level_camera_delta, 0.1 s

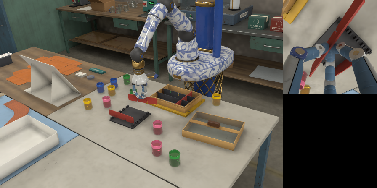R -60 779 1417, 1 100 0, -41 0 -91, 0, tips 0 -9 146, 5 4 145, -5 3 145. Base. Camera 887, -4 47 88, 100 8 0

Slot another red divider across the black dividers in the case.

R526495512500482499534t500526482i469481471m531482472
